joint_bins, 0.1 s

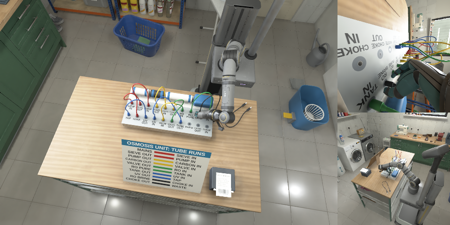R joints 21 52 25 71 -61 95 84, 477 -169 66, -59 -9 -81, 14 -99 0, 18, tips 12 18 104, 13 61 105, 6 36 62. Torso joints 564. Base. Camera 1065 -303 1191, -45 -4 -89, -14 99 2

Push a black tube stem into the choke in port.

121 128 128 119 125 130 122 56 128 128 128 128 128 128 128 128 128 128 128 128 128
